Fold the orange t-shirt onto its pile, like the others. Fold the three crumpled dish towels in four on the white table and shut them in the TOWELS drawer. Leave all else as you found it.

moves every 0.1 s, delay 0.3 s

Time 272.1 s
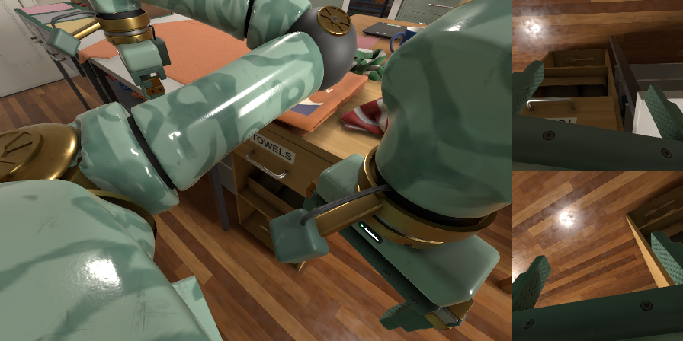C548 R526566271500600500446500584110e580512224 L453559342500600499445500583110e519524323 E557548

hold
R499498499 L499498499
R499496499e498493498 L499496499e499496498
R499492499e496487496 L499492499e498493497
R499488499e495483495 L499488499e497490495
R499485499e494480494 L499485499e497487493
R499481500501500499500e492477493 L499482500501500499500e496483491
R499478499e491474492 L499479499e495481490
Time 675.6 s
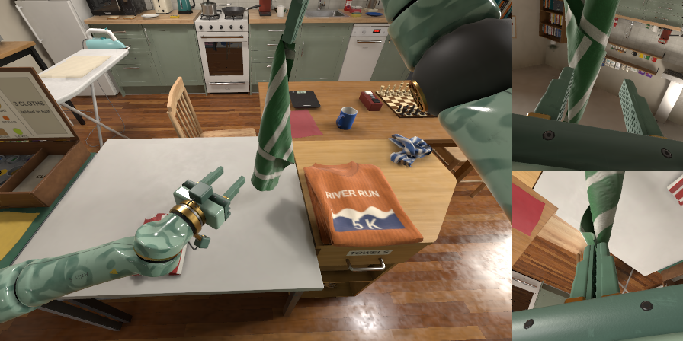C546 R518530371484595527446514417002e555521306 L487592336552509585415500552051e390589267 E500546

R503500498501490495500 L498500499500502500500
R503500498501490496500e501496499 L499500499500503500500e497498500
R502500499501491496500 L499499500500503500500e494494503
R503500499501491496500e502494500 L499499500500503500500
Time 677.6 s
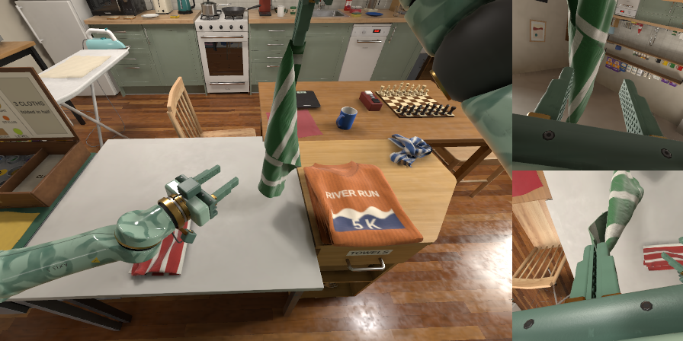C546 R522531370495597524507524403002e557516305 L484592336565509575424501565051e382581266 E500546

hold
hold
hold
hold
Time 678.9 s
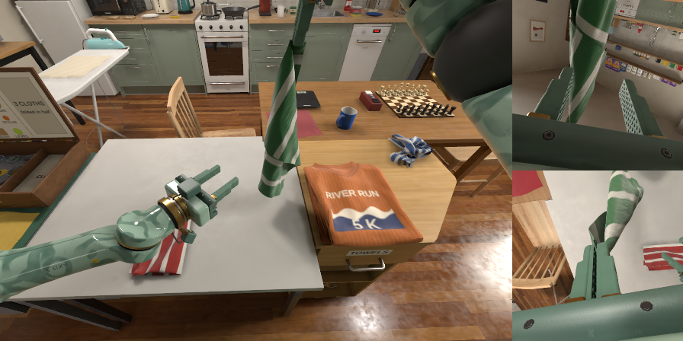C546 R522531370495597524506524403002e557516305 L484592336565509575424500565051e382581266 E500546

hold
hold
hold
hold
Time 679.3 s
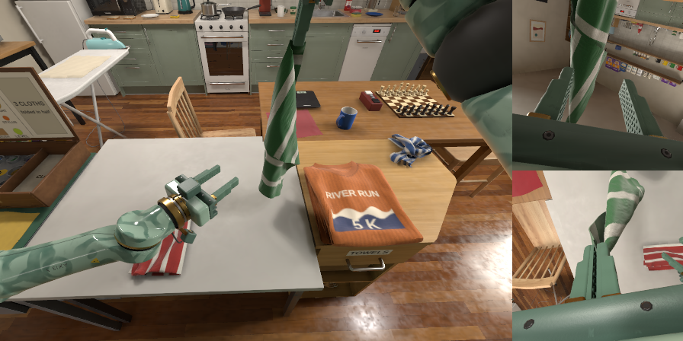C546 R522531370495597524506524403002e557516305 L484592336565509575424500565051e382581266 E500546

hold
hold
hold
hold
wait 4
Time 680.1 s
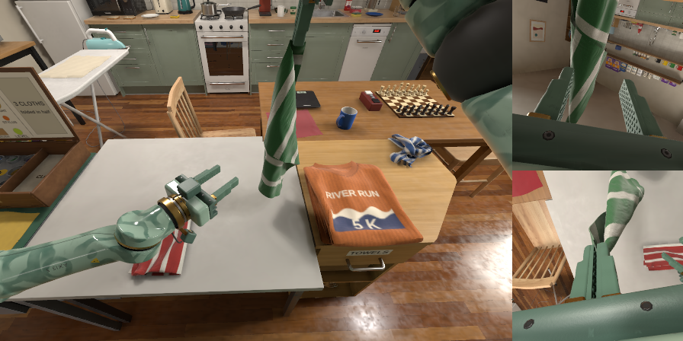C546 R522531370495597524506524403002e557516305 L484592336565509575424500565051e382581266 E500546

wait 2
R500499499500499499500
R500499499500497499500
R500499499501494499500
R500499500501491498500
R501500500501489497500e501497500
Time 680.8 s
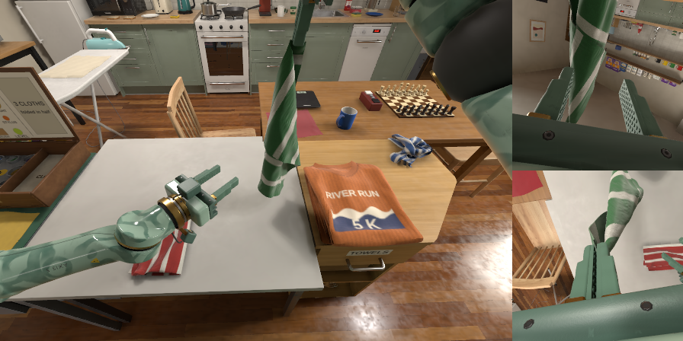C546 R522531370495597524507524403002e557516305 L484592336565509575424500565051e382581266 E500546

R500500499501489497500
R500499499501489497500
R500499499501488497500
R500499500501488497500
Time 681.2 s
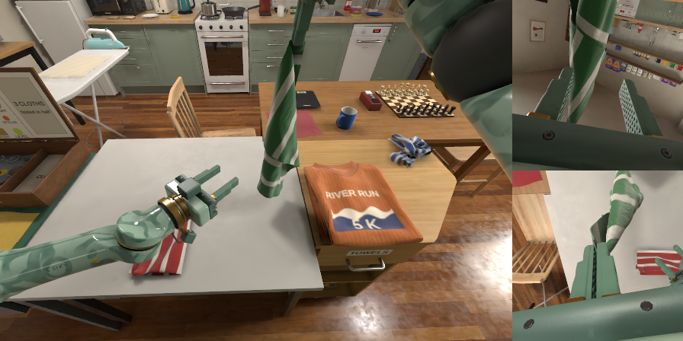C546 R522531370495597524519524405002e557516305 L484592336565509575424500565051e382581266 E500546

R500500500501488497500
R500500499501488497500
R500499499501489497500
R501499499501489497500e502497500
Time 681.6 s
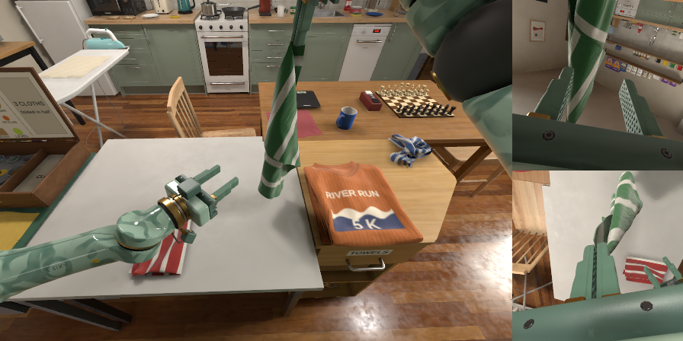C546 R522530370495597524536524410002e557516305 L484592336565509575424501565051e382581266 E500546

R500499499501488497500
R500499499501488498500
R500499500500488498500
R500500500500488497500
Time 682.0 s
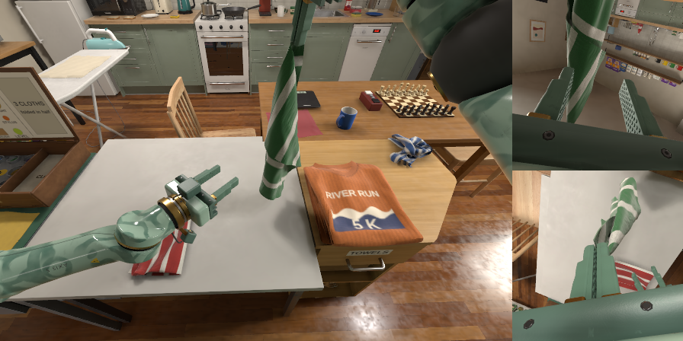C546 R522531370496597524552523417002e557516305 L484592336565509575424501565051e382581266 E500546

R500500499501488497500
R500500499501489497500
R501499499501489497500e503498499
R500499499501488497500
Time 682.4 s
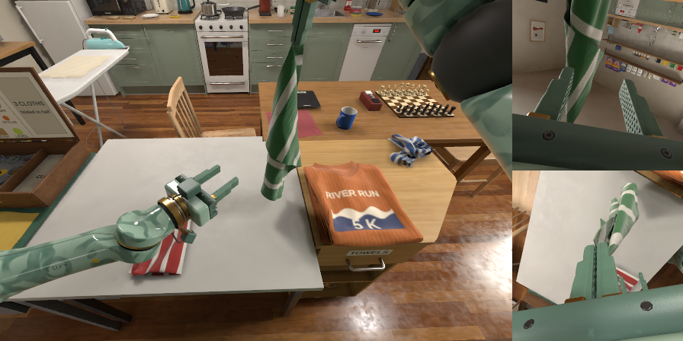C546 R522530370495597524566521428002e557516305 L484592336565509575424500565051e382581266 E500546

R500499500501488497500
R500499500501488497500
R500499499501488497500
R500500499501489497500
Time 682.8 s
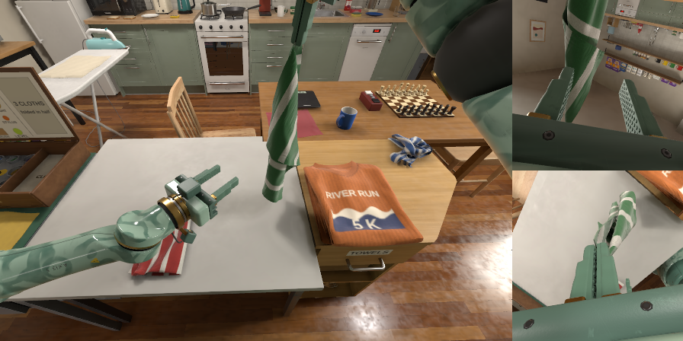C546 R522530370495597524578519440002e558516305 L484592336565509575424500565051e382581266 E500546

R500500499501489498500e502498501
R500499499501488498500
R501498499501488497500e503496499
R500499500501488497500
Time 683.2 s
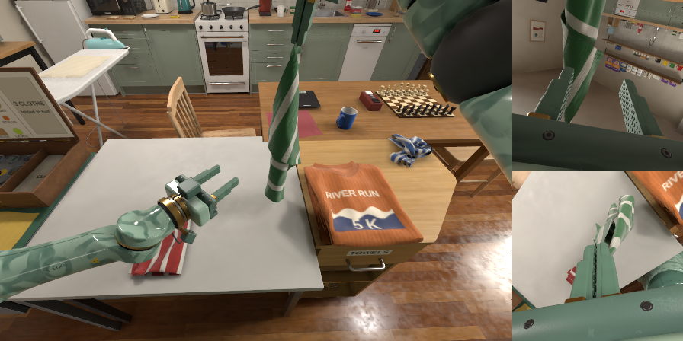C546 R522531370495597525588516455002e557517305 L484592336565509575424500565051e382581266 E500546

R500499500501488497500
R500500499500488497500
R500500499501489497500
R500500499501489497500
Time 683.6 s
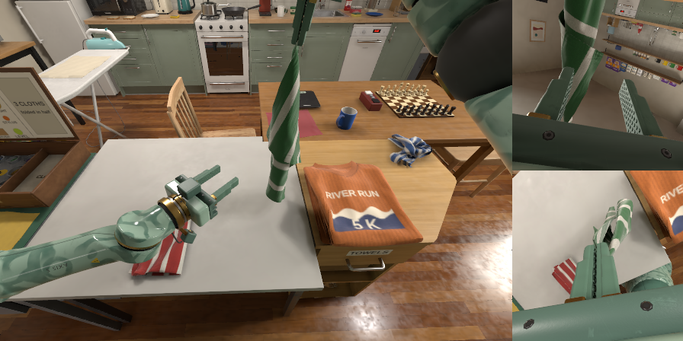C546 R522531370495597525595512471002e558516305 L484592336565509575424500565051e382581266 E500546

R500499499501488497500
R500499500501488497500e501497499
R500499500501488497500
R501499499501488497500
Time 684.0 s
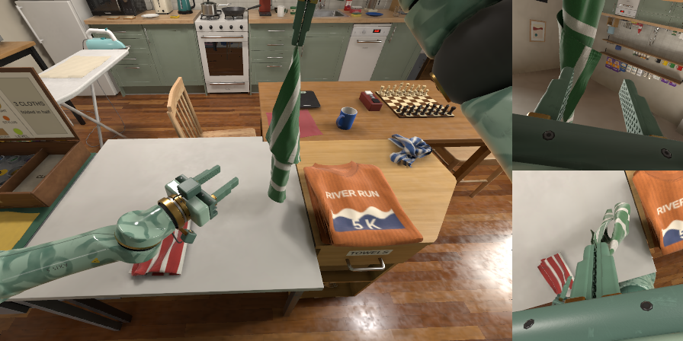C546 R522531370495597525599508487002e558517305 L484592336565509575424501565051e382581266 E500546

R500500499500488498500
R500500499500489498500
R500499499501489497500
R500499499501488497500
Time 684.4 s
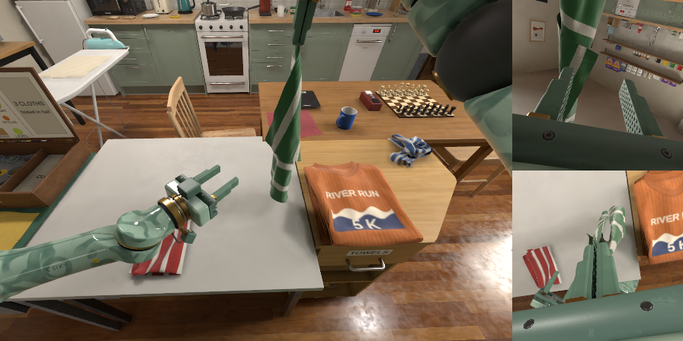C546 R522530370495597525600504505002e558516305 L484592336565509575424500565051e382581266 E500546

R500499499501488497500e502499499
R500500500501488497500
R500499500501489497500
R500500499501488497500
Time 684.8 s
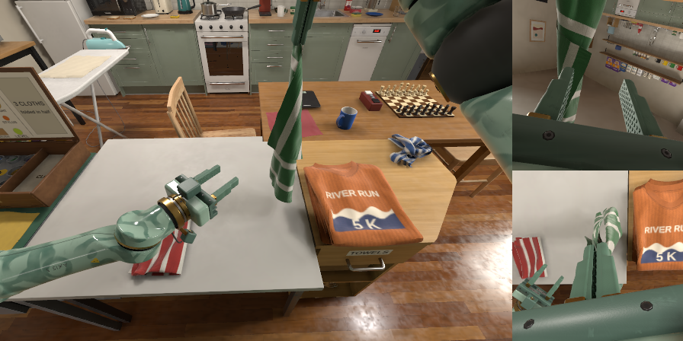C546 R522530370495597524598500522002e557517305 L484592336565509575424500565051e382581266 E500546

R500499499501488497500
R501499499500488497500
R500499499500489497500e500498498
R500499499501489497500
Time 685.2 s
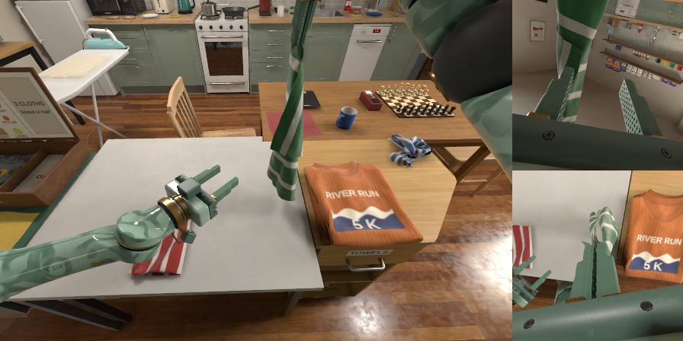C546 R522531370495597525592495538002e557517305 L484592336565509575424500565051e382581266 E500546

R500499500501488497500e503496498
R500500500501488498500
R500499499501491498500
R500499499500494499500
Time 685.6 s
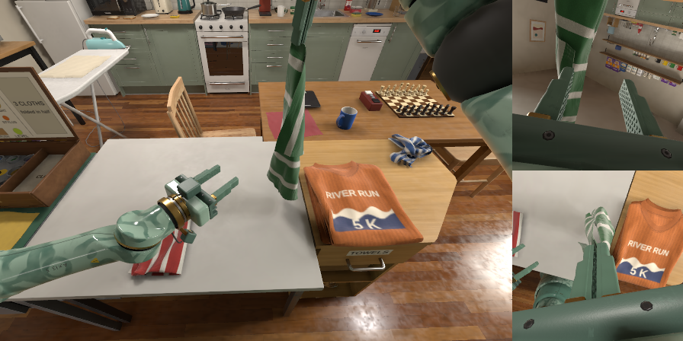C546 R522530370495597524584491553002e557516305 L484592336565509575424501565051e382581266 E500546

R500499499500497499500
hold
hold
hold
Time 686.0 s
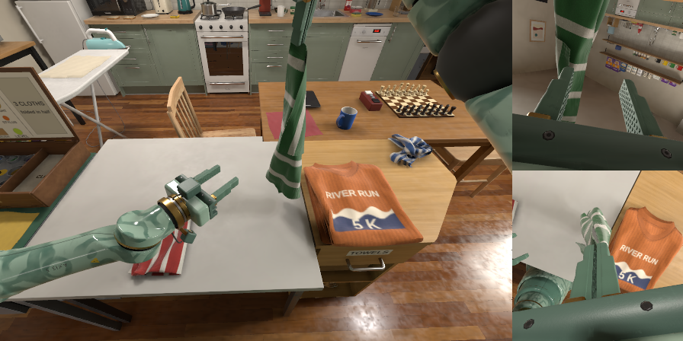C546 R522530370495597524576488564002e558516305 L484592336565509575424500565051e382581266 E500546

hold
hold
hold
hold
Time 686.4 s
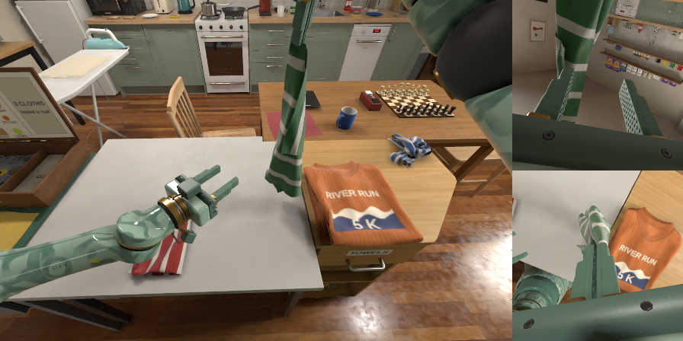C546 R522530370495597524575488565002e558516305 L484592336565509575424500565051e382581266 E500546

hold
hold
hold
hold
hold
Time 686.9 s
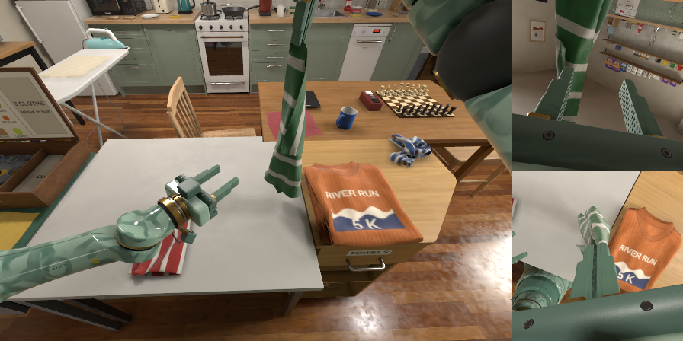C546 R522530370495597524575488564002e558516305 L484592336565509575424501565051e382581266 E500546

hold
hold
hold
hold
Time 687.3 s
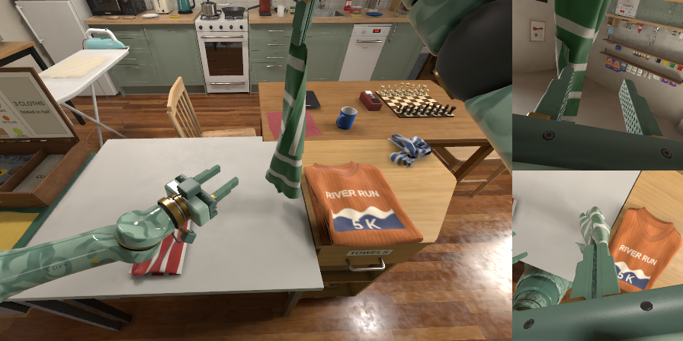C546 R522530370495597524575488564002e558516305 L484592336565509575424500565051e382581266 E500546

hold
hold
hold
hold
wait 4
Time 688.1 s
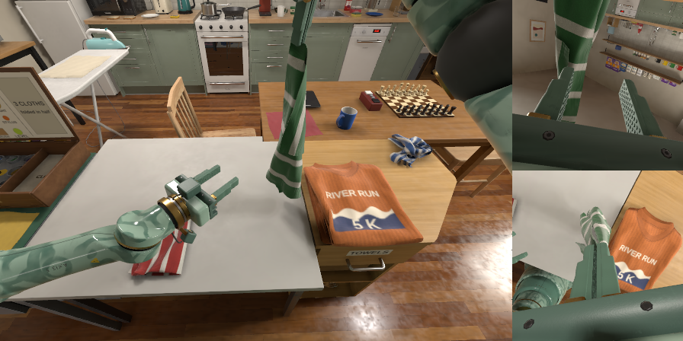C546 R522530370495597524575488564002e558516305 L484592336565509575424500565051e382581266 E500546

hold
hold
hold
hold
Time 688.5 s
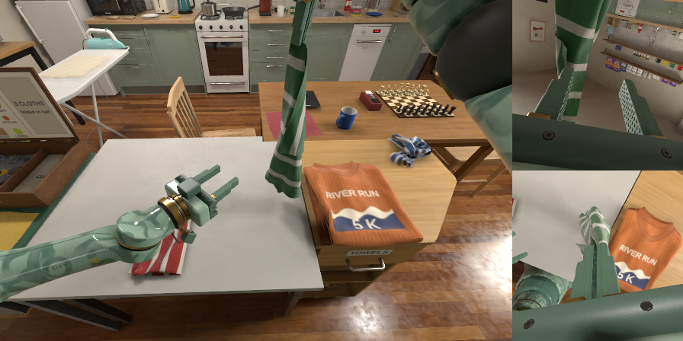C546 R522530370495597524575488564002e558516305 L484592336565509575424500565051e382581266 E500546

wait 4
L503498502500502500497
L507497504500505500500
L512495506501508500500
L514494507501510500497
L516494508500511500500
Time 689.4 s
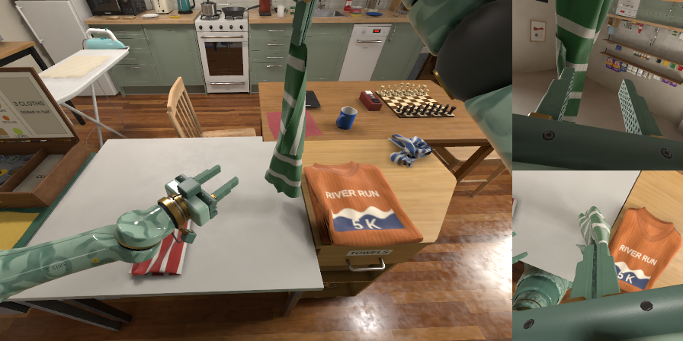C546 R522530370495597524575488564002e558516305 L485592337566509575425501566048e382581267 E500546

L516495508500511500500
L517495509500511499500
L517496509500511499496
L517496508500511500500
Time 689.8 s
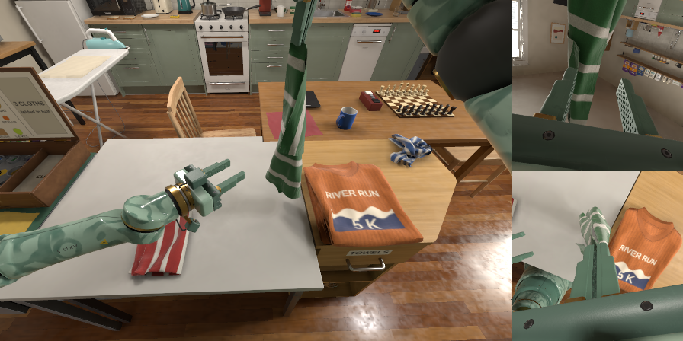C546 R522530370495597524575488564002e558516305 L491590340575508565434500576045e384578272 E500546

L517497508501510500500
L517497508501510500500
L518498508500509500497
L518498509500508500500
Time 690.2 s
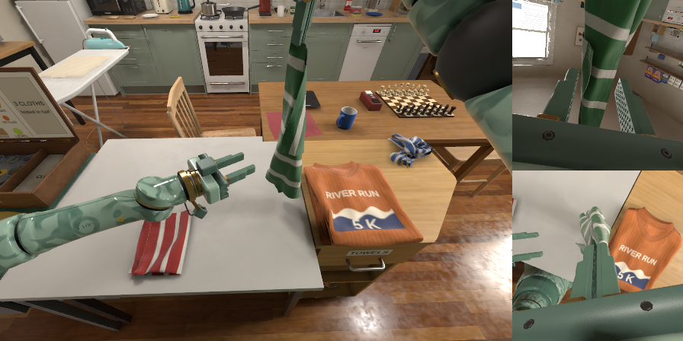C546 R522530370495597524575488564002e558516305 L498588343585507552447500585041e388576279 E500546

L518499509500507500500
L519499508500507500500
L518498508500507500500
L515499506500506500500
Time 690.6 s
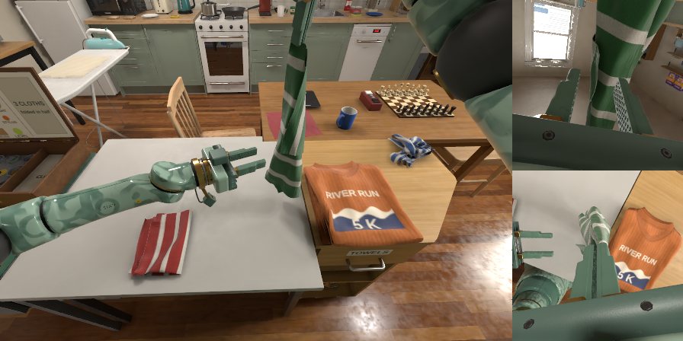C546 R522530370495597524575488564002e558516305 L505587347591506541459500591038e394574286 E500546

L510499505501504500497
L505499502500502500497
L501499500500500500500
hold
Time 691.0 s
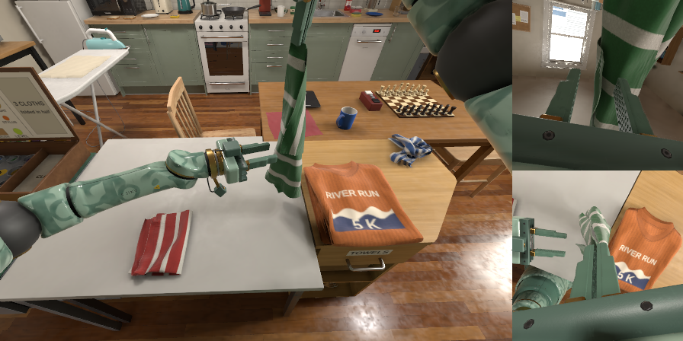C546 R522530370495597524575488564002e558516305 L513587350595506531469500595038e402573291 E500546

hold
hold
hold
L502500500
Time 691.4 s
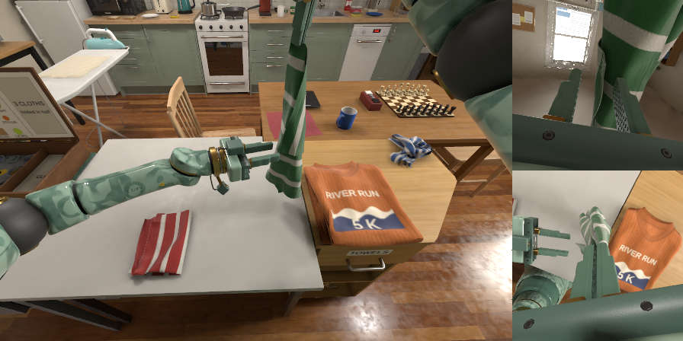C546 R522530370495597524575488564002e558516305 L514587351595506530470500595035e403573292 E500546

L504501501
L506501502
L507501503
L508501503
L508501503
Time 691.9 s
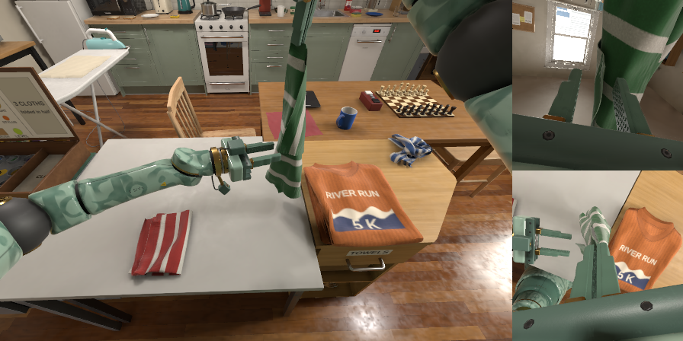C546 R522530370495597524575488564002e558516305 L515587351595506530470500595035e404574293 E500546

L508501503
L507501503
L506501502
L504501501
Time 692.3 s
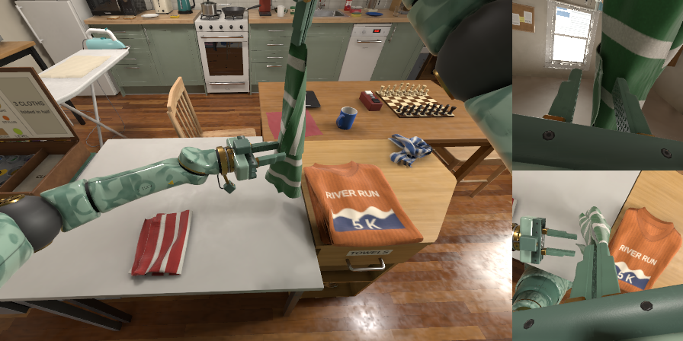C546 R522530370495597524575488564002e558516305 L518588353595506530470500595035e407574294 E500546

L502500500
hold
hold
L500499500500500500493
